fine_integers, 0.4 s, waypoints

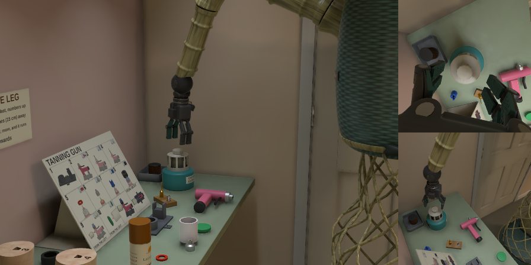R 734 -505 203, 7 -3 -100, -65 76 -7, 88. Camera 471 1517 658, 9 -97 -21, -100 -9 0
73404,-50527,20346,-10735,28897,-797,8830

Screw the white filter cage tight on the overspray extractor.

68908,-48583,24845,-10077,27061,-3208,11200
